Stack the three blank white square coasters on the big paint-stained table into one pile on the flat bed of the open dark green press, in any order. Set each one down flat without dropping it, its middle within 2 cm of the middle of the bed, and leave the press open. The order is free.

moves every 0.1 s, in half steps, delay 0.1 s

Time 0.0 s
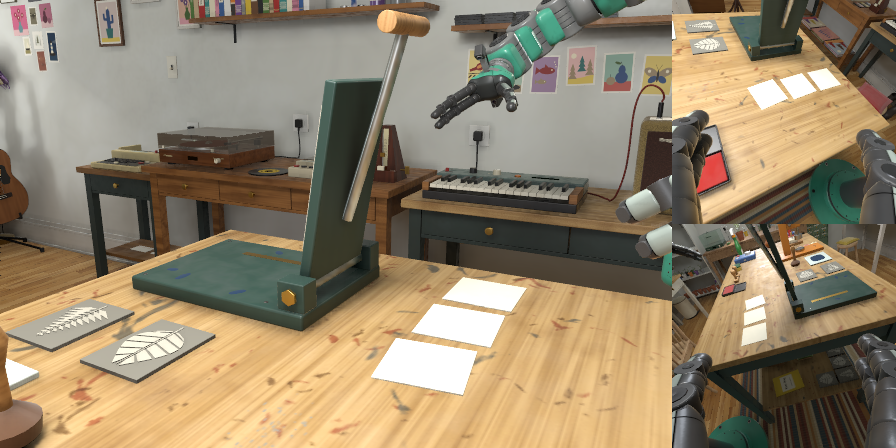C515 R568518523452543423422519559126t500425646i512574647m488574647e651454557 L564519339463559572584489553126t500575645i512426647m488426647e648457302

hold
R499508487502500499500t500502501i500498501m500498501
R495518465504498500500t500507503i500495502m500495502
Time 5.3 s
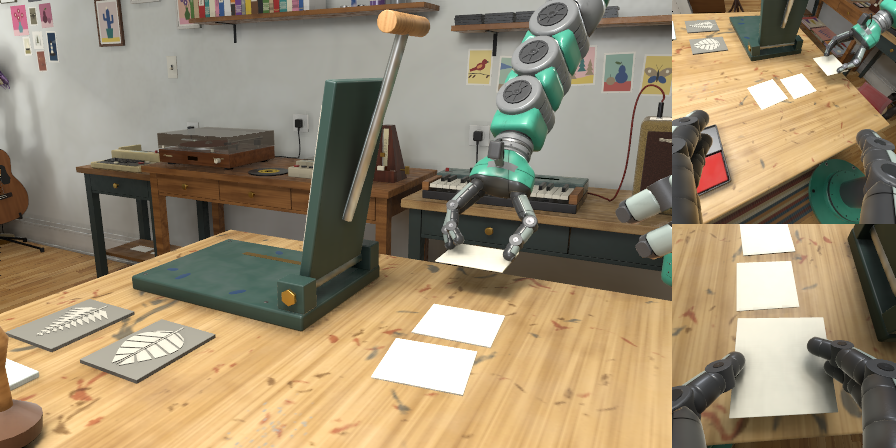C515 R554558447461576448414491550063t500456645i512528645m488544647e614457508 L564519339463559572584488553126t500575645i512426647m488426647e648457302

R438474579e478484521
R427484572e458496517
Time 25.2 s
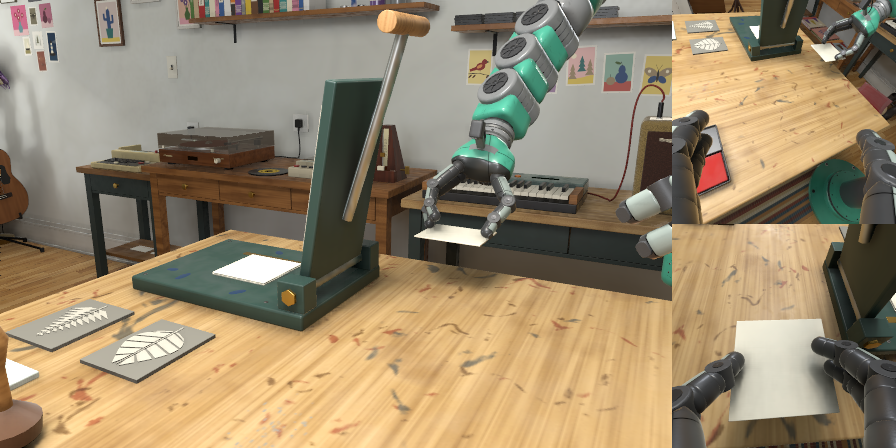C515 R546552452456568441415490552065t500456645i512532646m488544647e614460515 L564519339463559572584489553126t500575645i512426647m488426647e648457302

R435496581
R421496573500502500500
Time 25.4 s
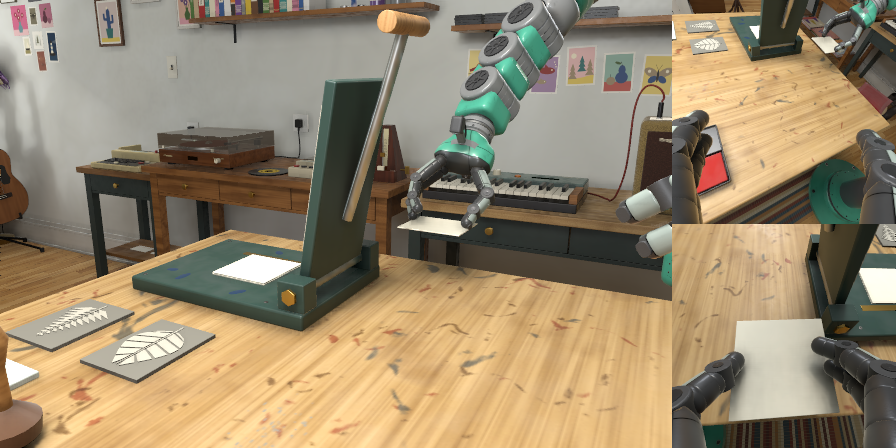C515 R540552462456569442415490552065t500456645i512532646m488544647e612458518 L564519339463559572584489553126t500575645i512426647m488426647e648457302

R414500563
R410502556
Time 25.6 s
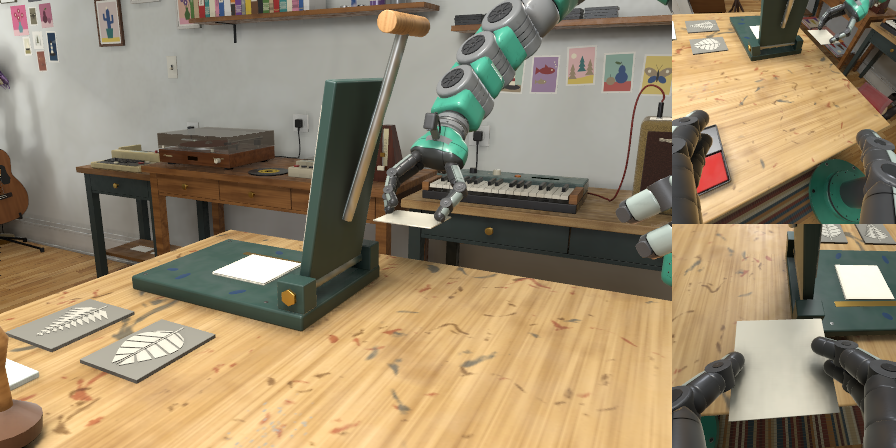C515 R531551469457569442415491552065t500456645i512532646m488544647e607458520 L564519339463559572584489553126t500575645i512426647m488426647e648457302

R404500551
R403502544
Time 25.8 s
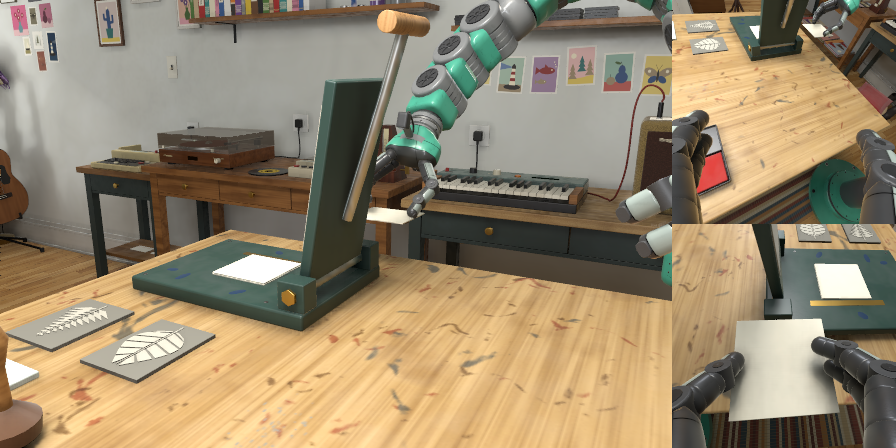C515 R521551475458569441415491551065t500456645i512532646m488544647e600460521 L564519339463559572584489553126t500575645i512426647m488426647e648457302

R400504532
R397508517
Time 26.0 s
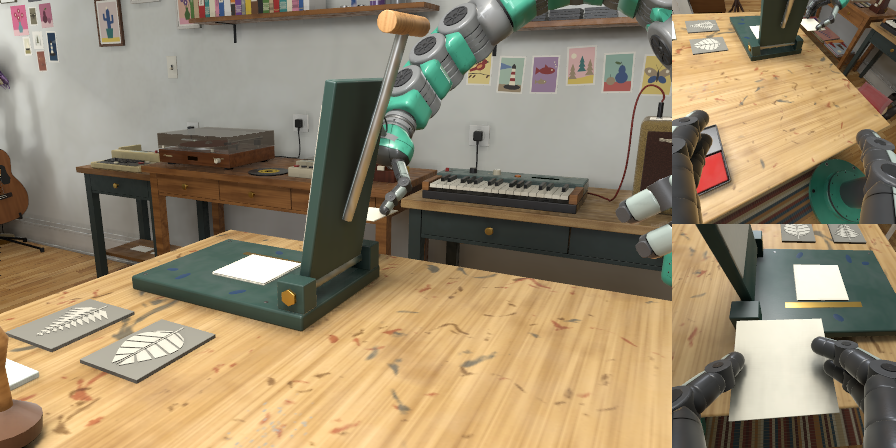C515 R510551480458569442415491551065t500456645i512532646m488544647e592463521 L564519339463559572584489553126t500575645i512426647m488426647e648457302

R400510492
R404512468
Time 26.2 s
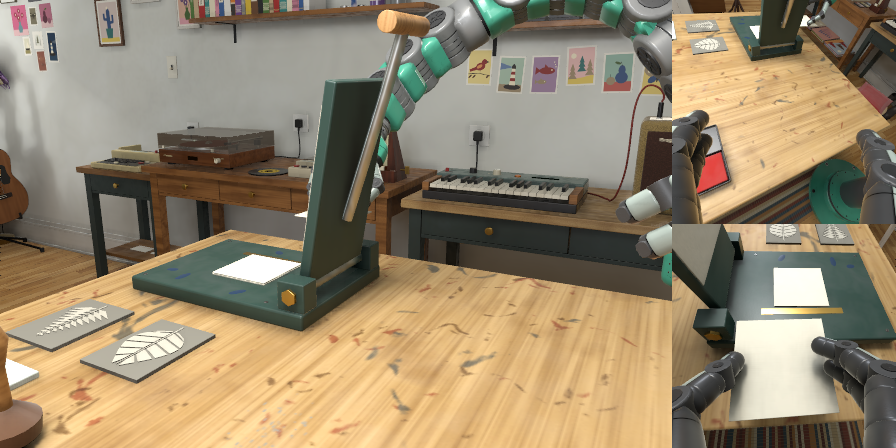C515 R499552481458569441415491551065t500456645i512532646m488544647e583467519 L564519339463559572584489553126t500575645i512426647m488426647e648457302

R419516438
R431514420
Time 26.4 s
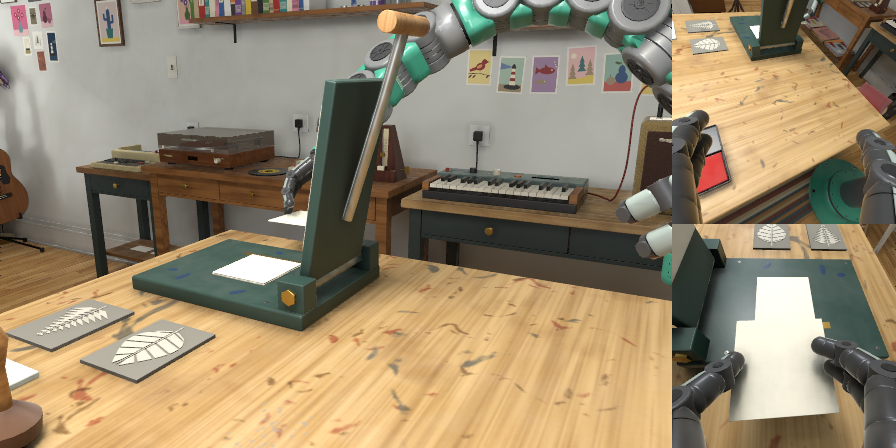C515 R489553476458569441414491551065t500456645i512532646m488544647e574471515 L564519339463559572584489553126t500575645i512426647m488426647e648457302

R439516413
R448516412
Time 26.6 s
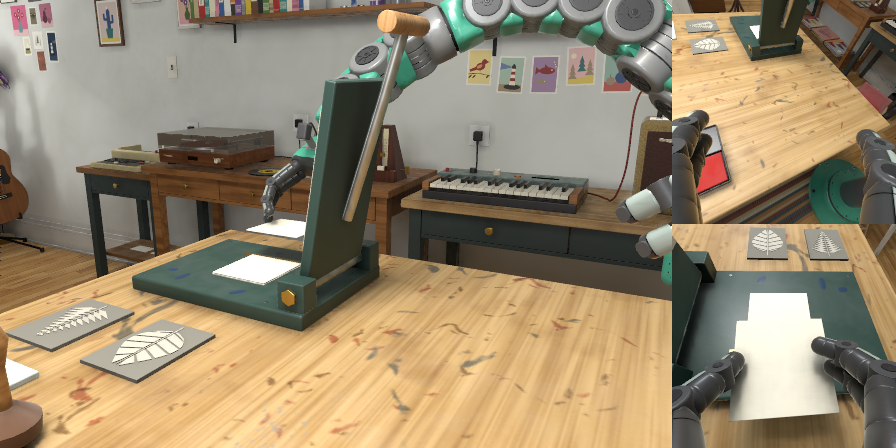C515 R482555467458569441415491551065t500456645i512532646m488544647e568474508 L564519339463559572584489553126t500575645i512426647m488426647e648457302

R459526427
R469536446
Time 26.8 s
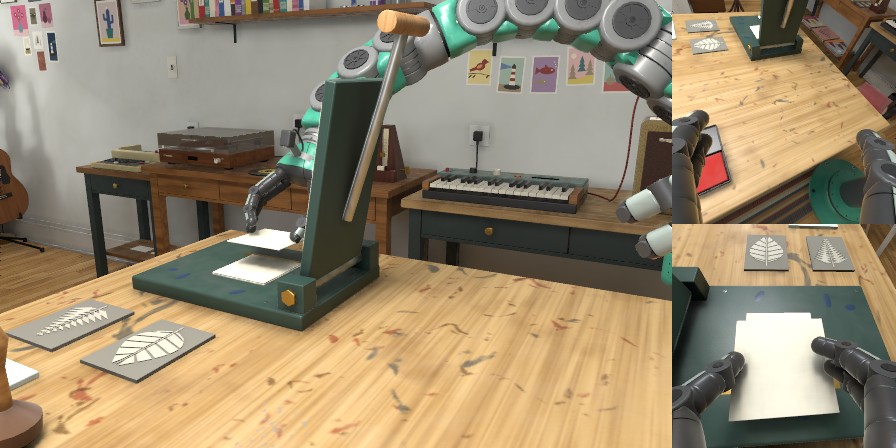C515 R477557457458569442415491551065t500456645i512532646m488544647e563477500 L564519339463559572584489553126t500575645i512426647m488426647e648457302

R482538471
R492530486
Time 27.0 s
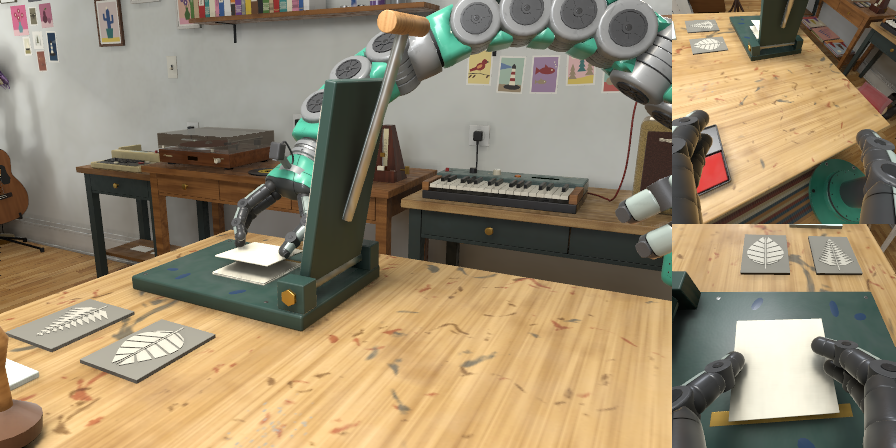C515 R474561452457569442415491551065t500456645i512532646m488544647e560481495 L564519339463559572584489553126t500575645i512426647m488426647e648457302

R498518497
hold
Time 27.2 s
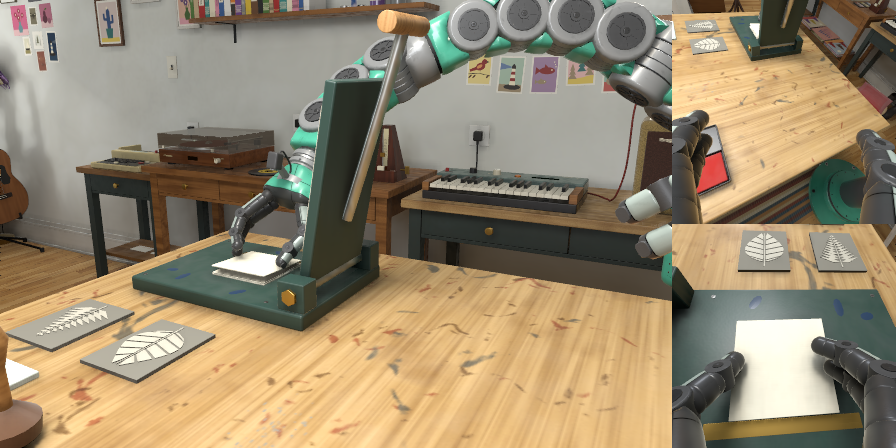C515 R474564451457569442415491552065t500456645i512532646m488544647e559484494 L564519339463559572584489553126t500575645i512426647m488426647e648457302

hold
hold
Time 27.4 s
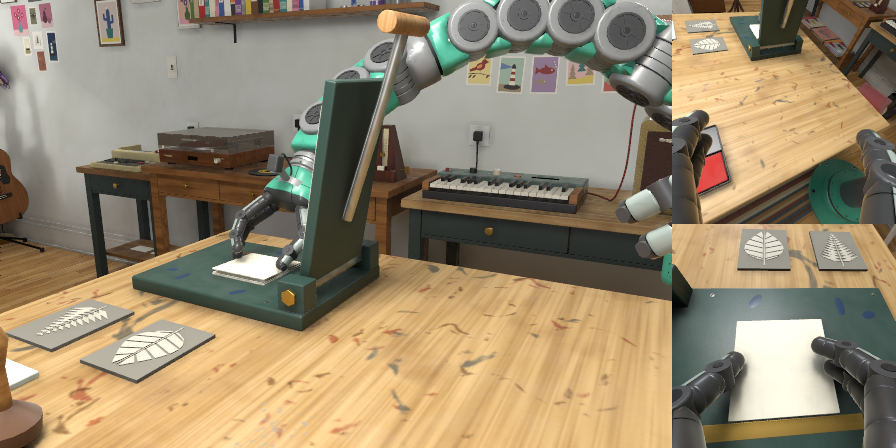C515 R474564451456569442415490552065t500456645i512532646m488544647e559484494 L564519339463559572584489553126t500575645i512426647m488426647e648457302

Rt500507500i500501500m500490499
Rt500502500i500508501m500496500
Rt500496500i500515501m500503500
Rt500494500i500516501m500505500
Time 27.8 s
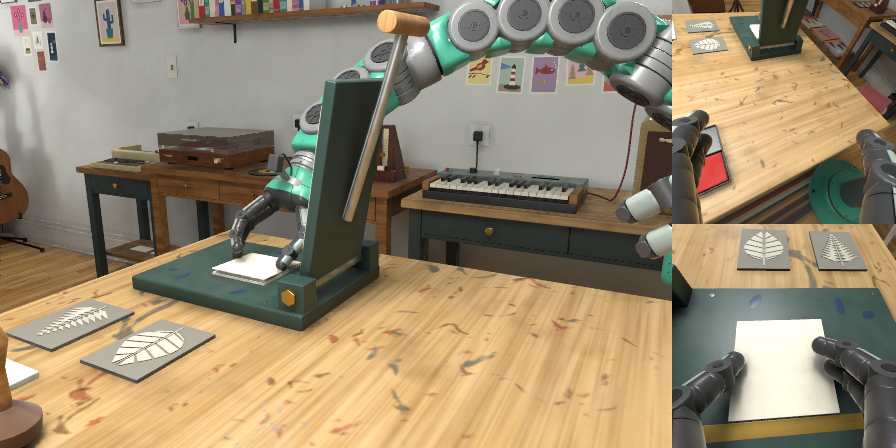C515 R474564451456569442415490552066t500455645i512534646m488544647e559484494 L564519339463559572584488553126t500575645i512426647m488426647e648457302

Rt500494500m500506500
hold
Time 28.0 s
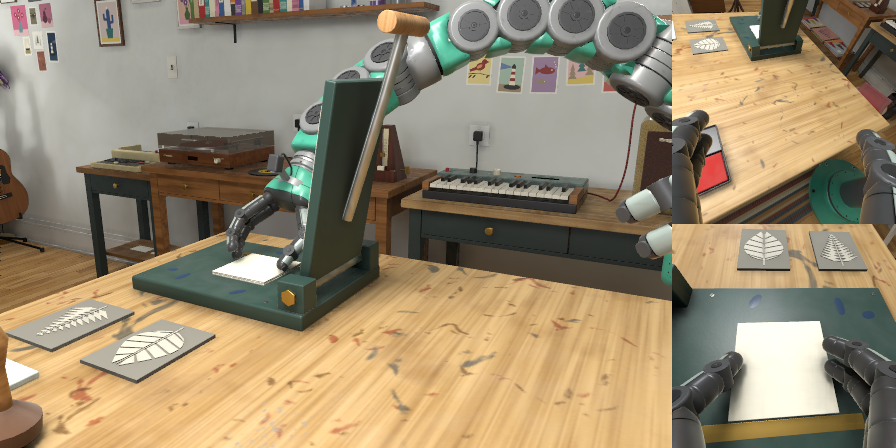C515 R474564451456569442415490552075t500453646i512545647m488546647e559484494 L564519339463559572584489553126t500575645i512426647m488426647e648457302

hold
hold
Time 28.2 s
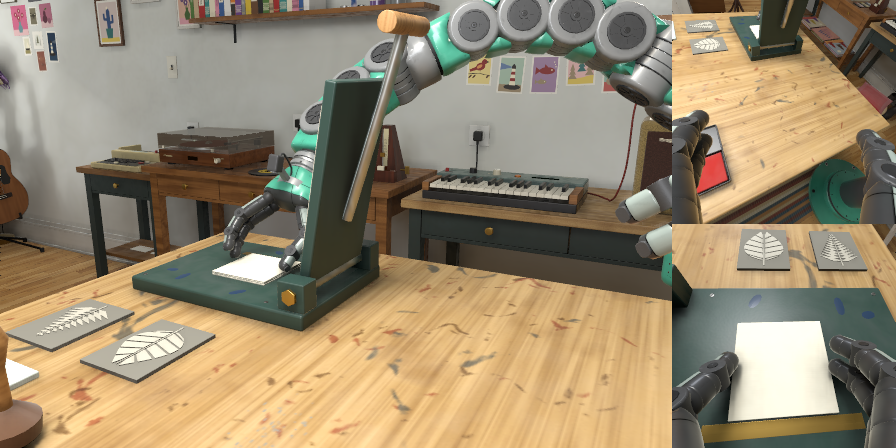C515 R474564451456569442415490552083t500449646i512549647m488550647e559484494 L564519339463559572584489553126t500575645i512426647m488426647e648457302

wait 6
R503480505t500497500i500503500m500503500
R510458515t500498500i500502500m500502500
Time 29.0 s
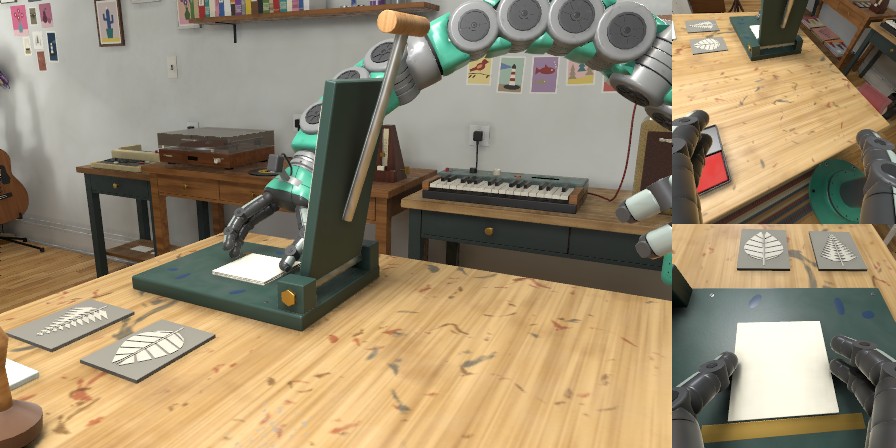C515 R474564452456569442415490552083t500449646i512549647m488550647e559484494 L564519339463559572584488553126t500575645i512426647m488426647e648457302

R521444537498500501500t500494500i500506500m500506500
R532442555t500498500i500502500m500502500
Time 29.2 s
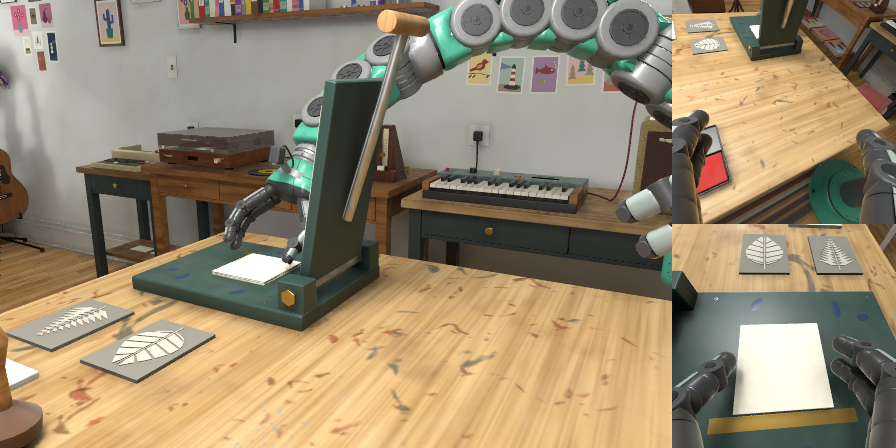C515 R475560453456569442415490552086t500448646i512551647m488551647e560481495 L564519339463559572584488553126t500575645i512426647m488426647e648457302

R540446572497500502500t500494500i500507500m500507500
R545450576497500502500t500498500i500502500m500502500
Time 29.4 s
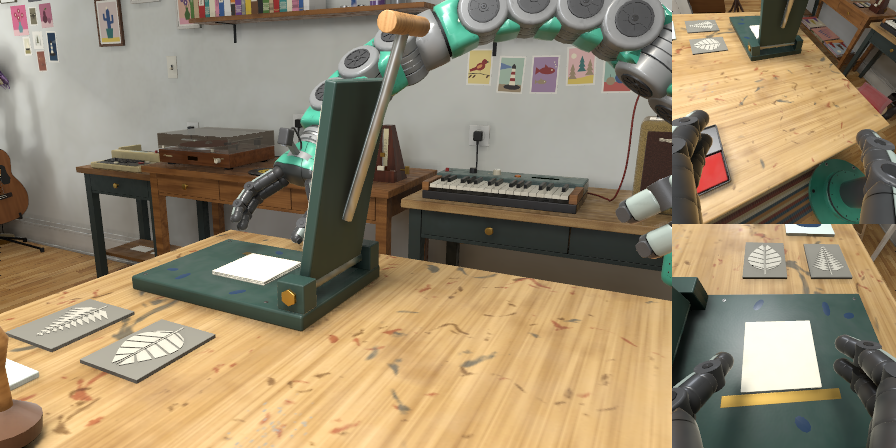C515 R478554459455568442416490553092t500445646i512554647m488554647e565476500 L564519339463559572584488552126t500575645i512426647m488426647e648457302

R546452577497500502500t500493500i500507500m500506500
R543458572496498500500t500498500i500502500m500502500
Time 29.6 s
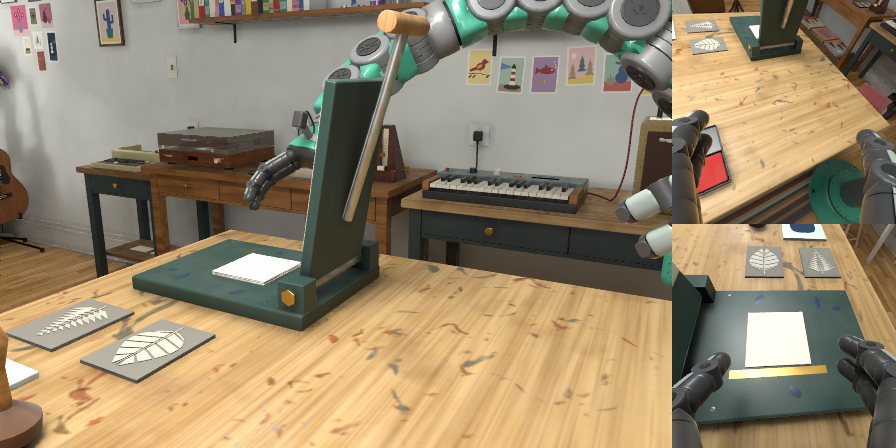C515 R483548467454566441416489554097t500442646i512557647m488557647e571471507 L564519339463559572584488552126t500575645i512426647m488426647e648457302

R534466559496498500500t500494500i500506500m500507500
R524476542t500494500i500506500m500507500
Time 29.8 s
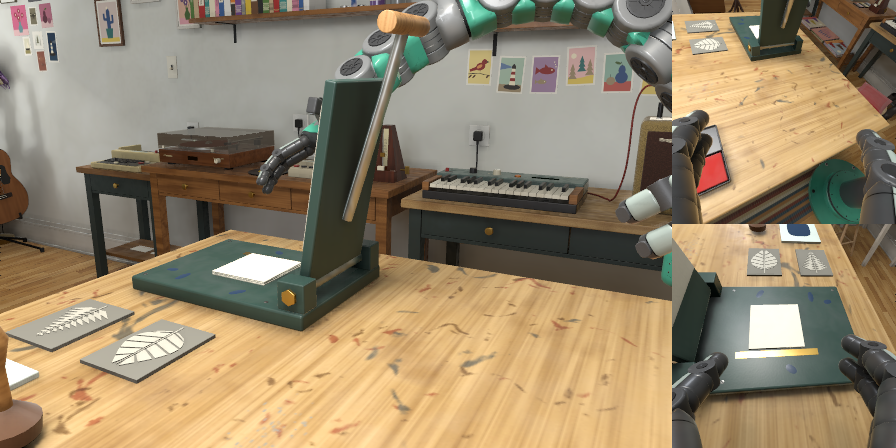C515 R487543475453565440416489554102t500440646i512559647m488559647e576468514 L564519339463559572584488552126t500575645i512426647m488426647e648457302

R511488521i500506499m500505499
Ri500503499
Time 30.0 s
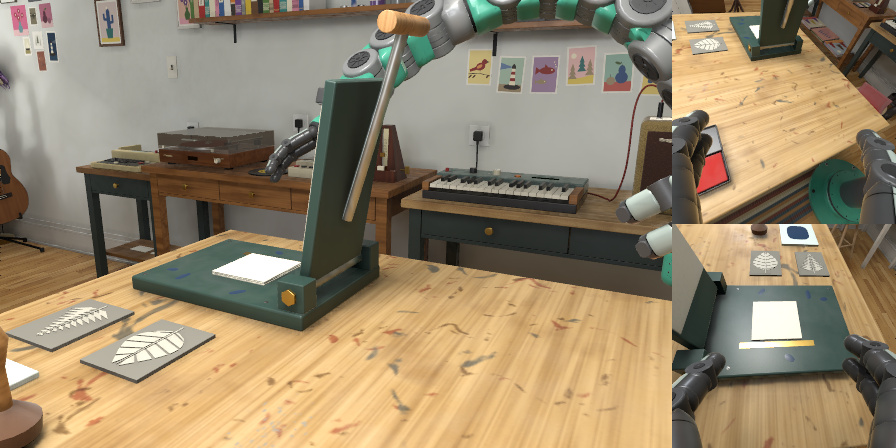C515 R490540479453564439416489554110t500436646i512563647m488563647e579466517 L564519339463559572584488553126t500575645i512426647m488426647e648457302

hold
Rm500501500
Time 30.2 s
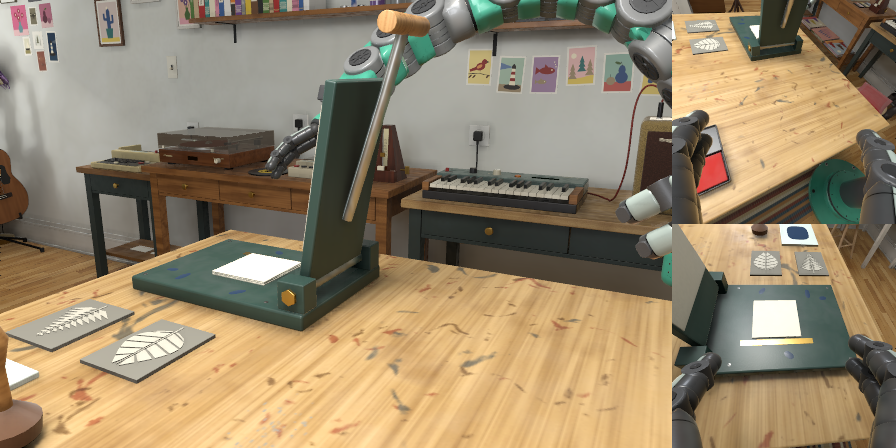C515 R491540480453564439416490553114t500434646i512565647m488565647e579466518 L564519339463559572584488553126t500575645i512426647m488426647e648457302

hold
hold
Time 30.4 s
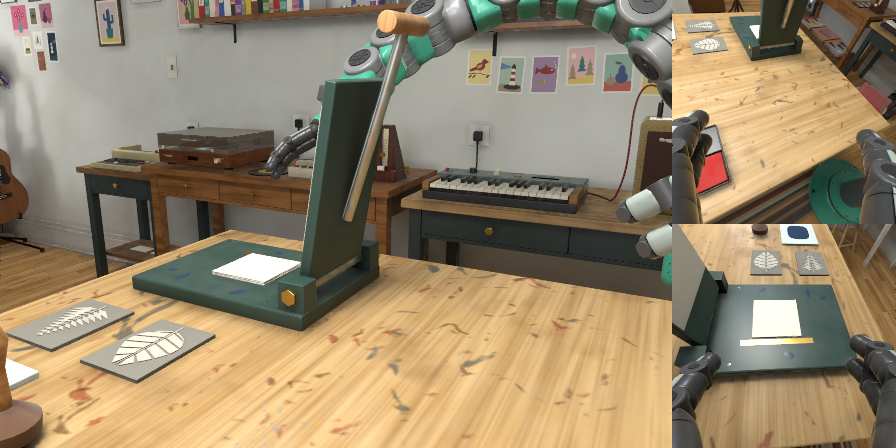C515 R491540480454564439416490553114t500434646i512565646m488565646e579466518 L564519339463559572584489553126t500575645i512426647m488426647e648457302

hold
hold
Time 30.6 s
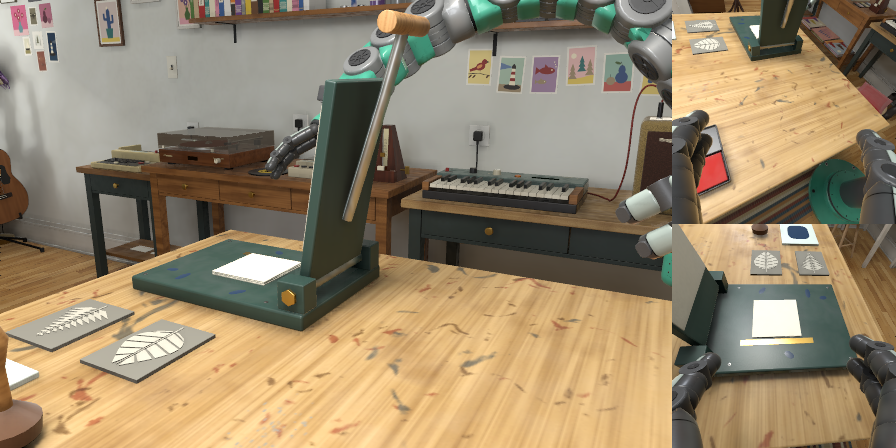C515 R491540480454564439416490553115t500433646i512566646m488566647e579466518 L564519339463559572584488553126t500575645i512426647m488426647e648457302

hold
hold
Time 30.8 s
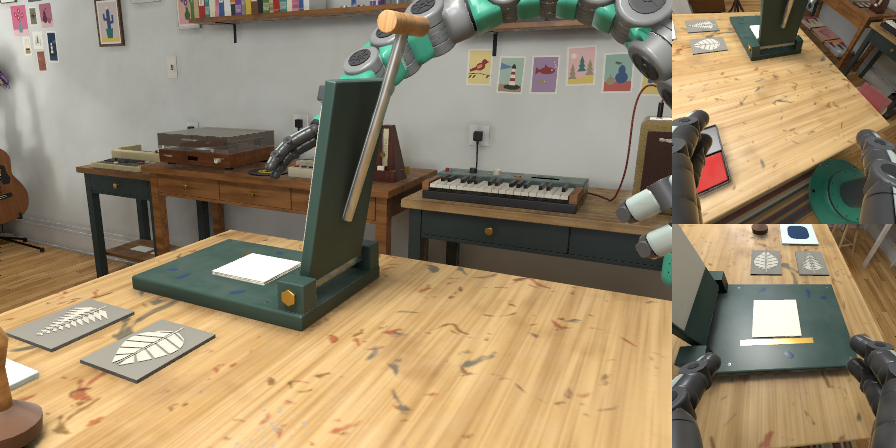C515 R491540480454564439416490553115t500433646i512566646m488566647e579466518 L564519339463559572584489553126t500575645i512426647m488426647e648457302

hold
hold
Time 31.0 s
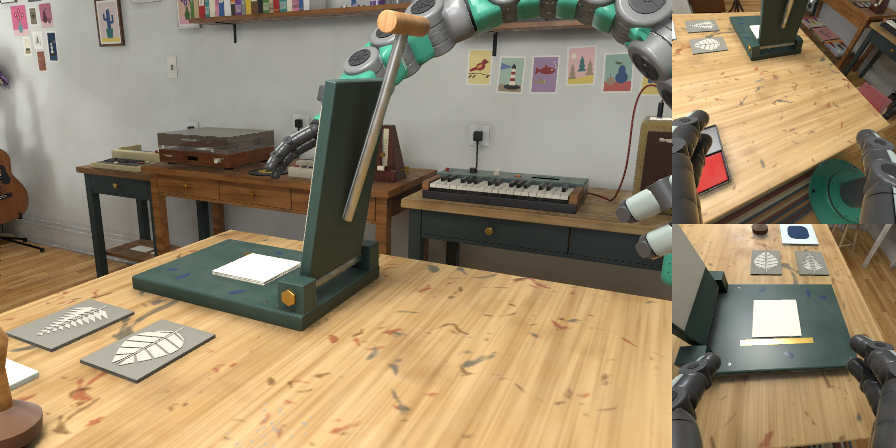C515 R491540480454564439416490553115t500433646i512566646m488566647e579466518 L564519339463559572584489553126t500575645i512426647m488426647e648457302

done
